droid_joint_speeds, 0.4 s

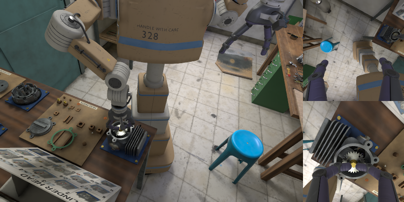R joints 99 18 -125 97 -56 4 -109, 385 -190 86, 0 1 -100, 12 -99 -1, 8, tips 0 -12 129, 0 12 130. L joints 164 10 -140 92 -65 70 -116, 345 221 485, 0 0 -100, 0 -100 0, 126, tips 0 75 146, 0 -74 147. Torso joints 631. Base. Camera 841 -165 790, -66 14 -74, 9 99 10

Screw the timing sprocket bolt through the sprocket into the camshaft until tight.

[-0.26, 0.08, 0.34, -0.12, -0.29, -0.18, 1.89, 1.00, 0.000, 0.000, 0.000, 0.000, 0.000, 0.000, -0.01, -0.01, -0.01, -0.02, 0.00, 0.01, -0.01, 0.00, 0.000, 0.000, 0.000, 0.000, 0.000, 0.000, 0.000, 0.000, 0.000, 0.000]
